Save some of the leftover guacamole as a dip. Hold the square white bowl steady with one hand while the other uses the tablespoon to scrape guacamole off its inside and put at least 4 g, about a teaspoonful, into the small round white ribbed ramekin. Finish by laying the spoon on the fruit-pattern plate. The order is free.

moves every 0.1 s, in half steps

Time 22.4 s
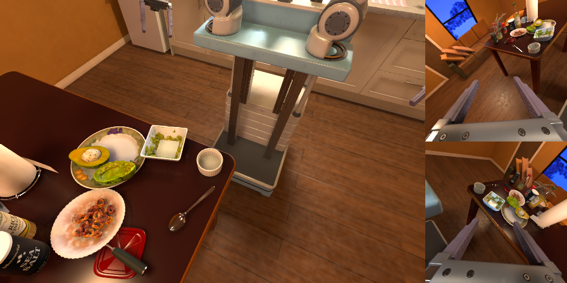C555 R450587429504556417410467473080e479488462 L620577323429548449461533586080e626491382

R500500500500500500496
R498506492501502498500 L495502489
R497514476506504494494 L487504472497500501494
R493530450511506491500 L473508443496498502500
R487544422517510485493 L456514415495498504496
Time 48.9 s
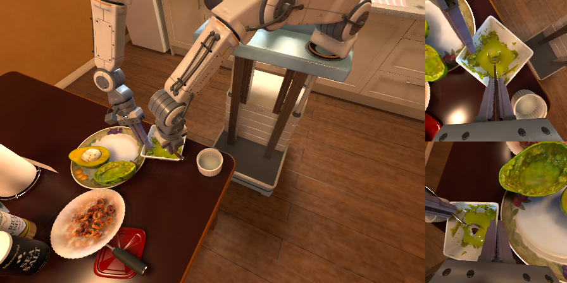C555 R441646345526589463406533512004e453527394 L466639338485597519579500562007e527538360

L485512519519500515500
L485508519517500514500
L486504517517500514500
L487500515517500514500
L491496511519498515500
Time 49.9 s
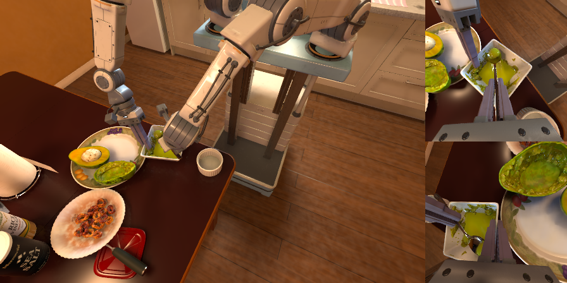C555 R441646345526589463406533512004e453527394 L462638343467585541578500562007e530541354

L504460498508500506500
L504474498
hold
L500494500
hold
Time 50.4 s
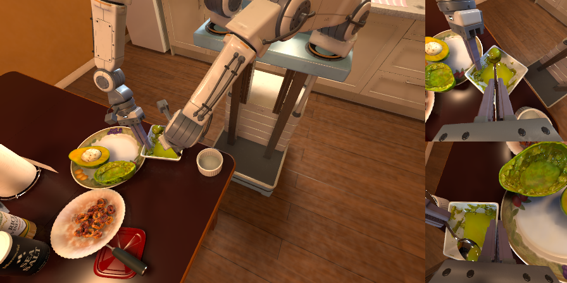C555 R441646345526589463406533512004e453527394 L463632343465582545578500562007e532539353

hold
hold
hold
hold
L523492487493502496500
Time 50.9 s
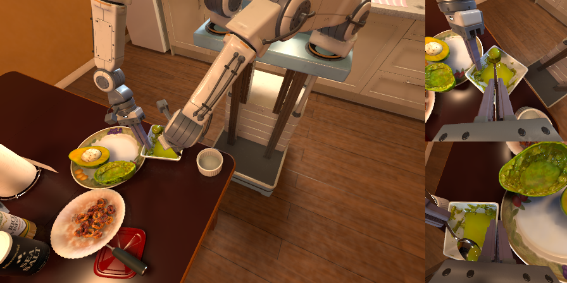C555 R441646345526589463406533512004e453527394 L462632343465582545578500562007e532539353

L548486472487502491500
L579476454480504484500
L599472446473504479500
L608468440470504477500
L612466440468504476500
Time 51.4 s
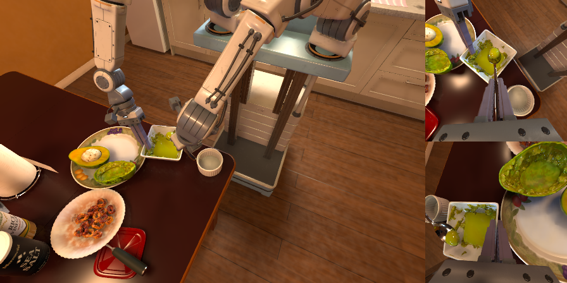C555 R441646345526589463406533512004e453527394 L477628334474591533580501560007e538527354

L612466440469504474500
L612468440469504474500
L607470444467506473500
L601472450466504475500
L573474470465504474500
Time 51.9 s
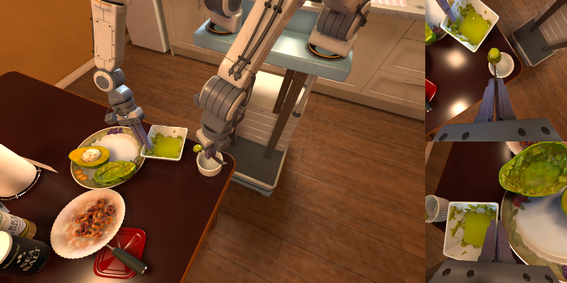C555 R441646345526589463406533512004e453527394 L500622322491599512582500558007e546514357

L540478491463502473500
L508482510461502472500
L490486522460500470500
L481490528458500472500
L477492530460500473500
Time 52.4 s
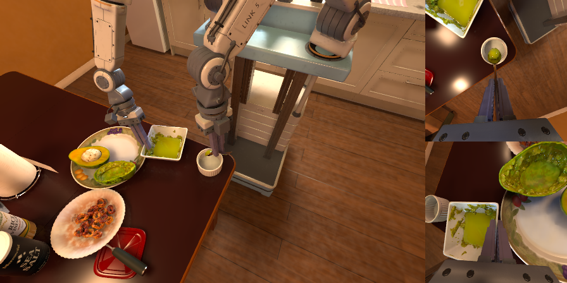C555 R441646345526589463406533512004e453527394 L503618324511598485582499557007e542509367

L476496532460500473500
L475498534460500473500
L474500535458500472500
L474504538458500472500
L473506537458500472500
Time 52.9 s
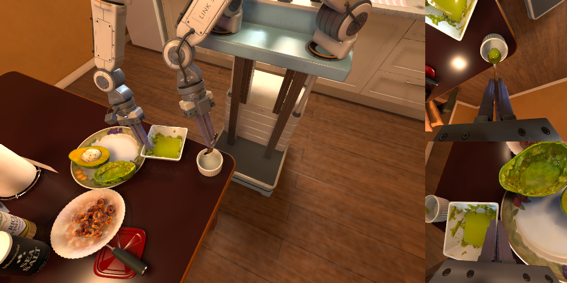C555 R441646345526589463406533512004e453527394 L498618331530586458582499557007e531515378

L474510538460500473500
L475514537462500474500
L477518535463500475500
L483524525473500482500
L490530515483502489500
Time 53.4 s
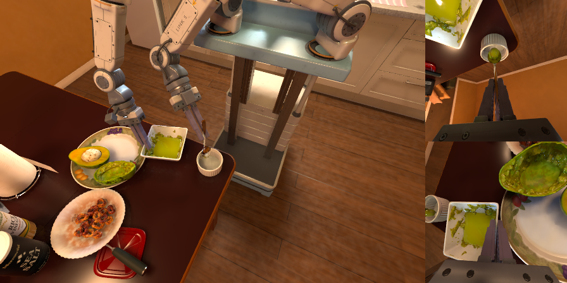C555 R441646345526589463406533512004e453527394 L493621338543565438582500557007e519530388

L496532507
L498528503
L500520500500500500500
hold
L504504493
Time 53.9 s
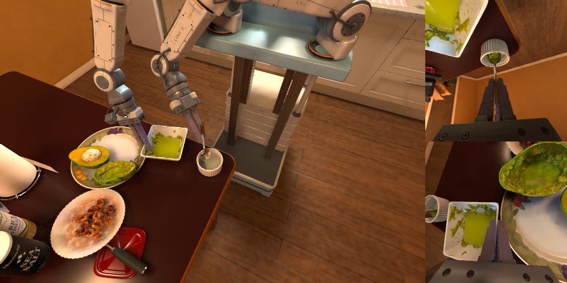C555 R441646345526589463406533512004e453527394 L493626339544563436582500557007e516535389

L509502489
L514500483
L516500480
L516498477
L517498475
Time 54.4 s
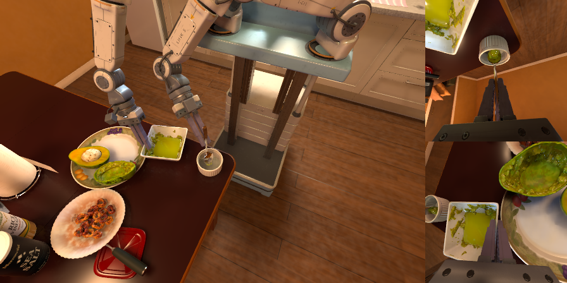C555 R441646345526589463406533512004e453527394 L495626335544563436582500557007e517534387

L517498475
L517498478
L511492483502500501500
L508482488503500502500
L506468492507500504500
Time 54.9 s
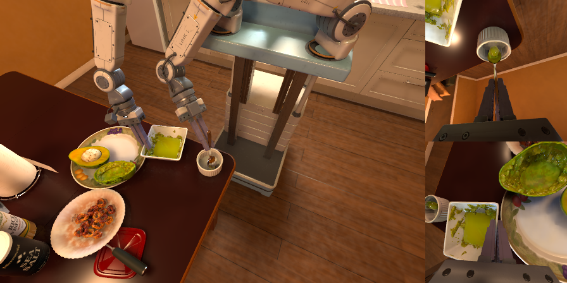C555 R441646345526589463406533512004e453527394 L498625331544563436582500557007e519532384

L506458492510500507500
L506452492512500508500
L507452493513500509500
L504456493512500508500
L503462495510500507500
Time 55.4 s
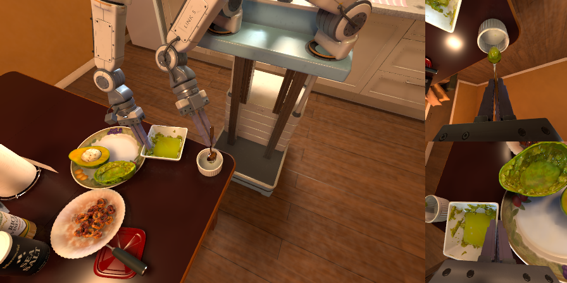C555 R441646345526589463406533512004e453527394 L499616329540571442582500557007e525521383

L502476497
hold
hold
L500498500
hold
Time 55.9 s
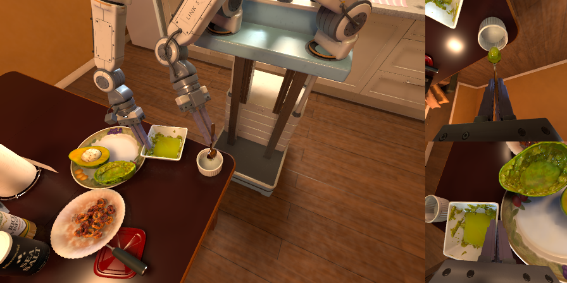C555 R441646345526589463406533512004e453527394 L499613329539573444582500557007e527518382

hold
hold
hold
hold
hold
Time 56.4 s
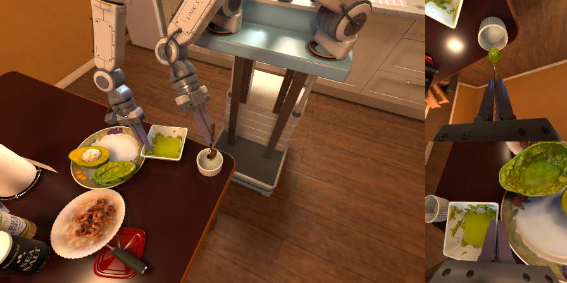C555 R441646345526589463406533512004e453527394 L499613329539573444582500557007e527518382

hold
hold
hold
hold
hold
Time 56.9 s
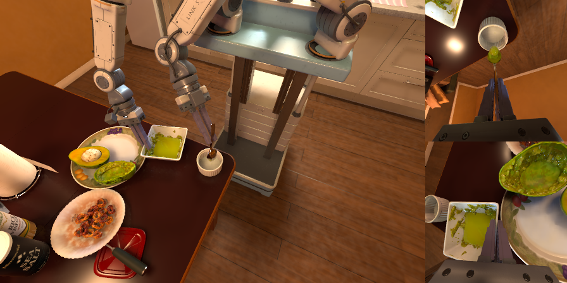C555 R441646345526589463406533512004e453527394 L499613329539573444582500557007e527518382

L492510512
L484524523
L478540533
L478550533
L481552528
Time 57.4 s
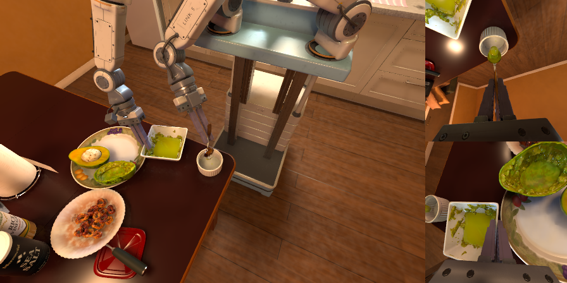C555 R441646345526589463406533512004e453527394 L496619333539573444582500557007e523523384

L484550523
L487536520
L486522522
L489508517
L492502512
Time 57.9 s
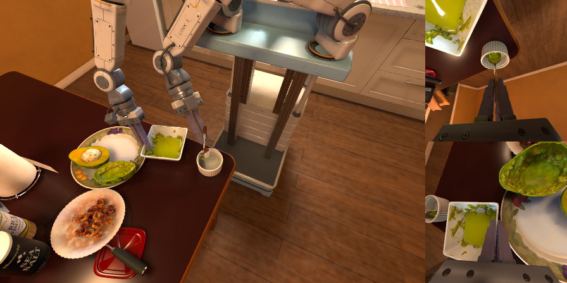C555 R441646345526589463406533512004e453527394 L493625338539573443582500557007e520528386

L496496507
L498490503
L499486502
L500486500
L505492496495500497500
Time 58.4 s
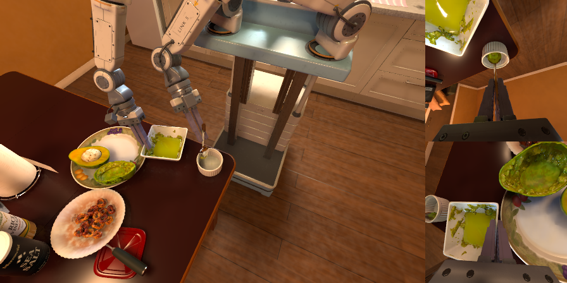C555 R441646345526589463406533512004e453527394 L493624339539573444582500557007e520527387

L506498494490500493500
L503506495487500491500
L500512500485500490500
L499514502485500490500
L498512503488500492500
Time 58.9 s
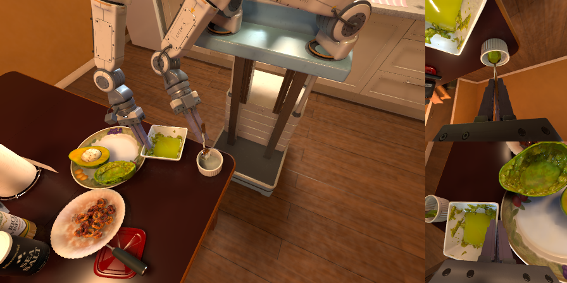C555 R441646345526589463406533512004e453527394 L493625338543565438582500557007e518532388

L501508498
L506504492497500498500
L510502485
L516500480
L517500478
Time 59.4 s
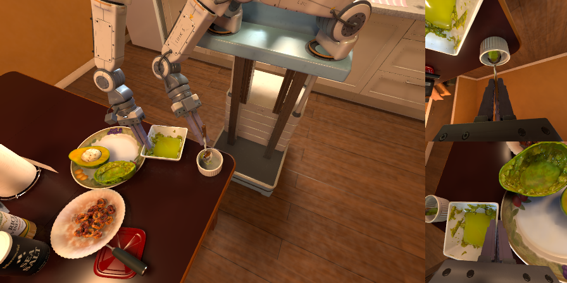C555 R441646345526589463406533512004e453527394 L494626336544563436582500557007e517534388

L517498475
L517498475
L516498477
L514492483502500501500
L509484487503500502500
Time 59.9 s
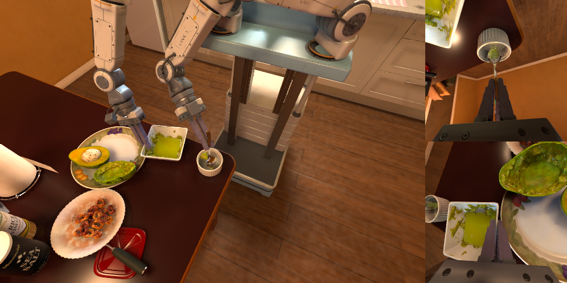C555 R441646345526589463406533512004e453527394 L498626331544563436582500557007e518532385

L506470492507500504500
L504458493510500507500
L504452493513500509500
L507450493513500509500
L504456493512500508500
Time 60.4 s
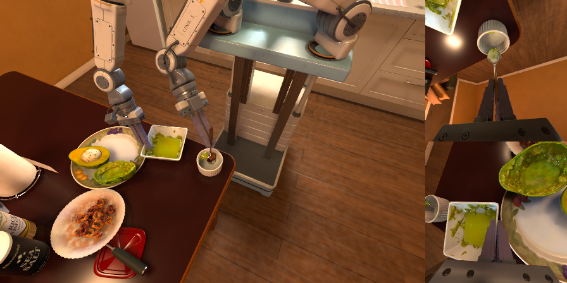C555 R441646345526589463406533512004e453527394 L499619330542568440582500557007e523523383

L503464495508500506500
L502476497505498503500
hold
L502496501502500501500
L500498500
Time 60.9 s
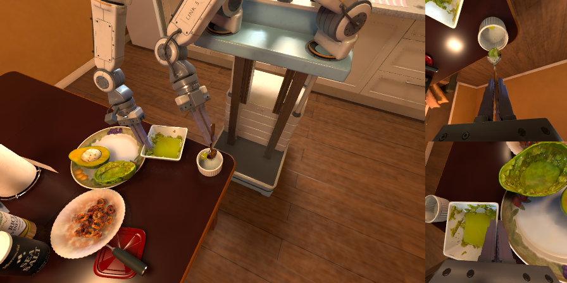C555 R441646345526589463406533512004e453527394 L499613329539573444582500557007e527518382

hold
hold
R500500500499500502517 L497488501
R500500500499500502522 L492478502502496504500
R500496500 L476472503505492511500
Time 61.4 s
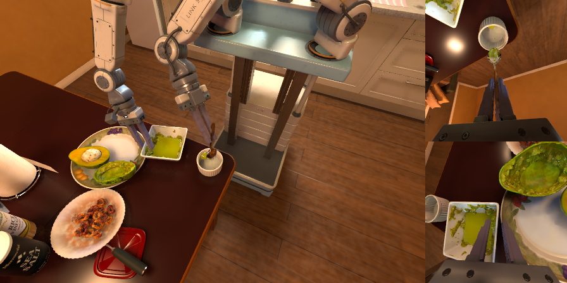C555 R441646345526589462406533512026e453527394 L499612329539573444582500557007e527518382

R497490501 L461476505509486518500
R489472502 L444486508512480525500
R477456509500502500504 L433498513515478532500
R461444527500508500500 L427506516515476534500
R443446546502514501503 L424510516516474537500
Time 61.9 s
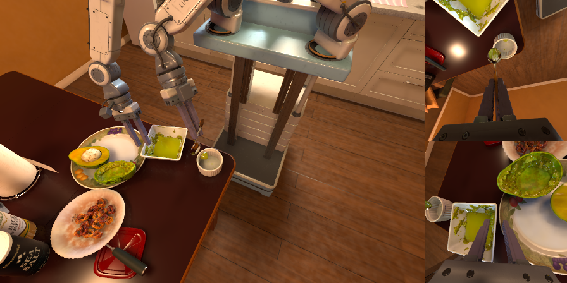C555 R438640347525589462406532513030e454523397 L488609331532584455573509568007e527518381

R426456571503522499500 L423512518517474536500
R416468586501528498504 L423516518517474536500
R411474597501532498500 L421518521517474536500
R409478600500532500503 L419520523516474537500
R409478600502532501500 L419520523516474537500
